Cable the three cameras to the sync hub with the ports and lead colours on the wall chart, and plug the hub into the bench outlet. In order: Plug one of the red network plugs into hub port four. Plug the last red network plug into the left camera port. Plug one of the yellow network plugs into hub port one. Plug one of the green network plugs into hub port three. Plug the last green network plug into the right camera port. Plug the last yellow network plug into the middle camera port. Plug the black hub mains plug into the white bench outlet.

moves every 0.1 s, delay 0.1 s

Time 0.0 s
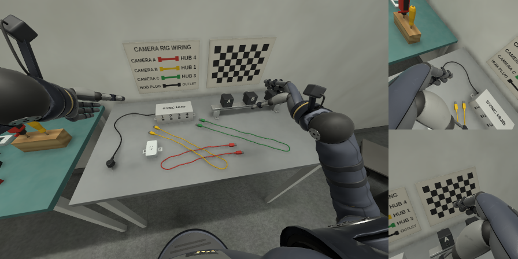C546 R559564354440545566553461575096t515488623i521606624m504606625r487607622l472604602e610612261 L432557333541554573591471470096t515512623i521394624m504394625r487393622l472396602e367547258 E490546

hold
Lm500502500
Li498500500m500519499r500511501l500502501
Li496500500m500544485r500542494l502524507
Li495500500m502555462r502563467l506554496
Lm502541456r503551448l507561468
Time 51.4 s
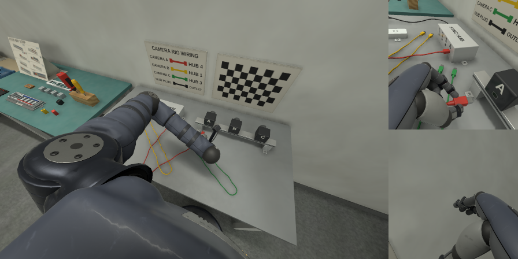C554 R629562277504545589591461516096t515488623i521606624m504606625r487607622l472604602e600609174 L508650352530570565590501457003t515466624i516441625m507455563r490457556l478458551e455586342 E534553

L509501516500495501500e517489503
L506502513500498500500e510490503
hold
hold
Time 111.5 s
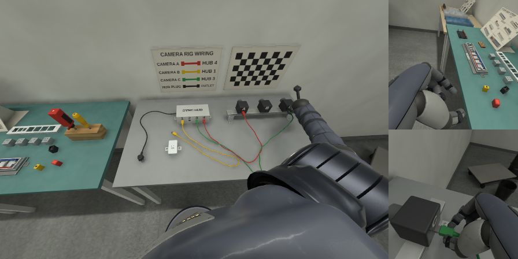C554 R652650394500586550600498504004t514532624i516557626m506545563r490543556l478542551e609597291 L339612255484568571598500522016t515475624i515431626m506457574r490459566l479461560e377520176 E473553

hold
hold
R498500506500502500500t505522492i504480492r500501500
R497500509500504500500t506531487i506471486
R496500510501504500500t505532486i504469484
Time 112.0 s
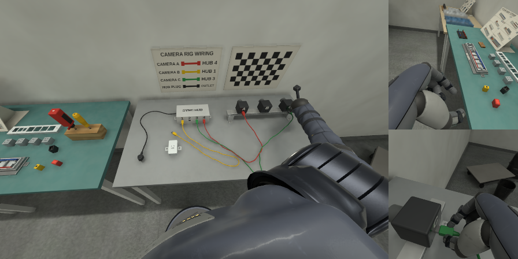C553 R652650395501587550600497502003t515533624i521558626m506545563r490543556l478542551e608597292 L339612255484568571598500522016t515475624i515431626m506457574r490459566l479461560e377520176 E473553

R495499512501504500500t506530487i502468483
R495501512500503500500t509529487
R495502512501502500500
R495503513 L500500502
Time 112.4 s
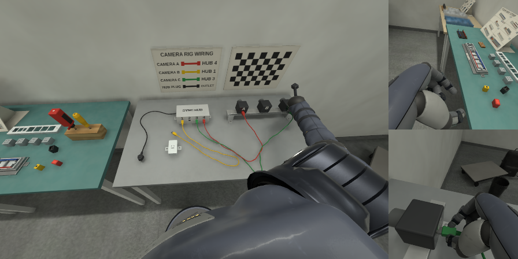C553 R651649397504587550600497496002t511535623i516558626m506545563r490543556l478542551e606598296 L339612255484568571598500522016t515475624i515431626m506457574r490459566l479461560e377520177 E473553

R496503514t508528488i507467483
R498501511501498500500
R499501510501497500500
R499500510501498501500
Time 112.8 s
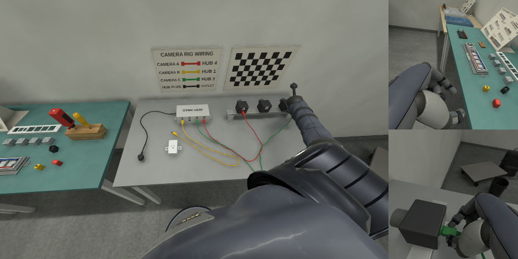C553 R651649398505587550600497495002t510535623i516558626m506545563r490543556l478542551e605598299 L339612255484568572598500522016t515475624i515431626m506457574r490459566l479461560e378520177 E473553

R497500510501500501500
R497501509 L500500504
hold
R497501509501499500500
hold
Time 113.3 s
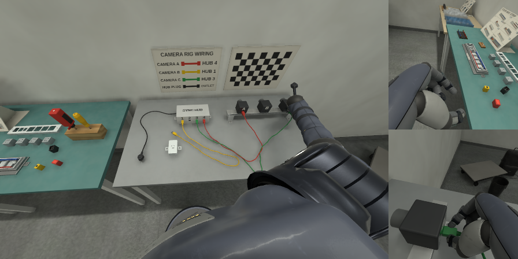C553 R651649398505587550600498495002t509535623i516558626m506545563r490543556l478542551e604598298 L339612255484568571598500522016t515475624i515431626m506457574r490459566l479461560e377520177 E473553

hold
R498501505501499500500
R498500500e506498495
R499500498500500500500
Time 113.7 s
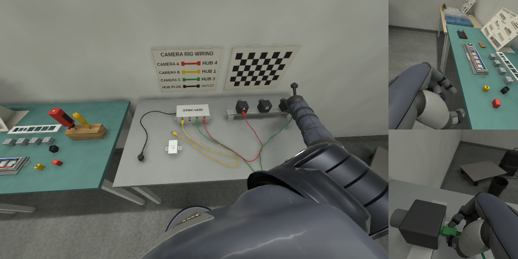C553 R651649397505587550600497494002t510535623i516558626m506545563r490543556l478542551e605598298 L339612255484568571598500522016t515475624i515431626m506457574r490459566l479461560e377520176 E473553

R499499497
R499499498
R500499498t506529487 L500501500
hold
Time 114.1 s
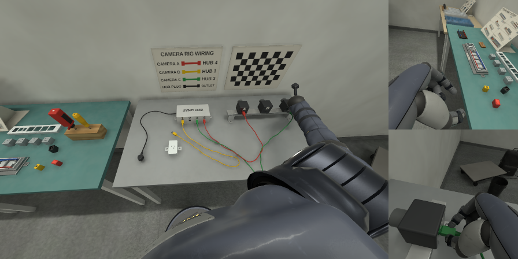C554 R651649396505587550600497494002t512534623i516558626m506545563r490543556l478542551e606597295 L339612254484568571598500522016t515475624i515431626m506457574r490459566l479461560e377520175 E473553

R500499498 L500500500
Rt504523491i505475488
R500499499t501508498i501491497
R500499500t500499500i500501500
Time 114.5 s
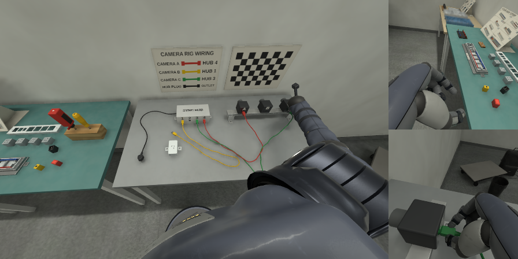C554 R651649396505587550600497494002t511534623i516558626m506545563r490543556l478542551e606597294 L339612255484568571598500522016t515475624i515431626m506457574r490459566l479461560e377520175 E473553

R500499499t501498500i500502500
R499500499t501497500i500503500 L499500499
Rt500497500i499504500
R500500500t501492500i499509499m500498503r500498504l500498504
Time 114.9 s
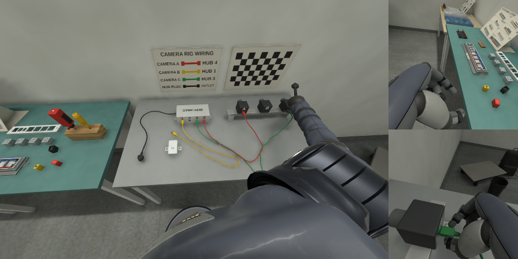C554 R651649396505587550600497494007t512530624i516561626m506545563r490543556l478542551e606597295 L339612255484568571598500522016t515475624i515431626m506457574r490459566l479461560e377520176 E473553

Rt502495500i499507499m500497505r500499503l500499503
Rt503497501m500500506r500498507l501498506
R500498499t502498500i500503500m500500504r500499504l501500503
R500492494t501498500r500500504l500500503
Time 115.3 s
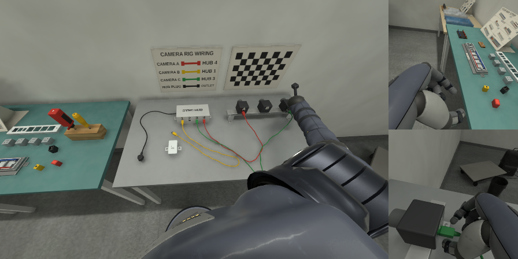C554 R651649396505587550600497494016t514525624i515569625m506543568r490541561l478540556e606597295 L339612255484568571598500522016t515475624i515431626m506457574r490459566l479461560e377520176 E473553

R497485489m500500502r500500502l500500502
R485481488500499500500m500500502r500500502
R470481491500497500500m500500502r500500502
R459484493500495500500m500500502r500500502l500500501e506501485
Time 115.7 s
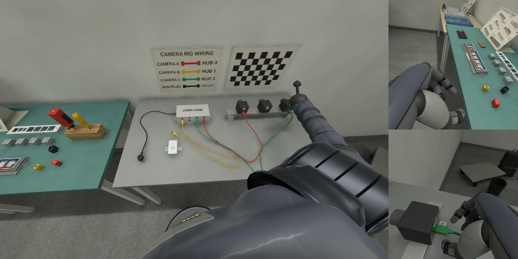C554 R646642392505587550600497495018t514523624i515571625m506543571r490541564l478540558e609596290 L339612255484568571598500522016t515475624i515431626m506457574r490459566l479461560e377520176 E473553

R452488495500494500500m500500502r500499501e503502488
R448492496500493501500m500500502r500499501e500505491
R448494496500491501500m500501502l501499501e499506492
R448496495500491501500e498506494
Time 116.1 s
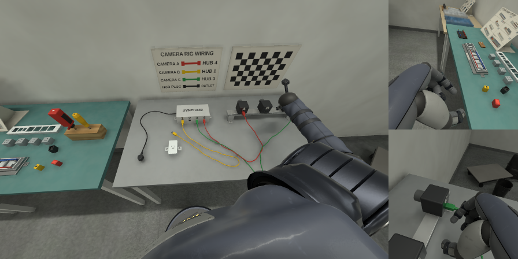C554 R626637389500586550600497505018t514523624i515571625m506543573r490540566l478540559e611597284 L339612255484568571598500522016t515475624i515431626m506457574r490459566l479461560e377520176 E473553

R447497494500491501500e497506496
R447498494500491501500e496506499
R448500494500491501500e495507501
R448501494500491501500e494507502
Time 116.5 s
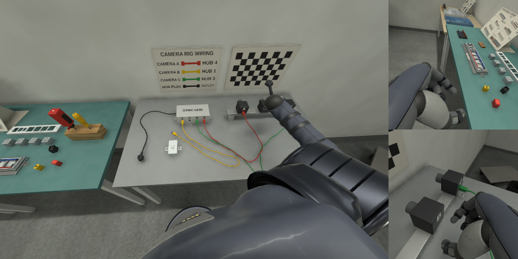C554 R603636387493586550598498518019t514523624i515571625m506543574r490540566l479539560e610600282 L339612255484568571598500522016t515475624i515431626m506457574r490459566l479461560e377520176 E473553

R448501494500490501500e493507504
R448502493500490501500e491508506
R449503492500491501500e489510507
R448503493500491501500e487511508
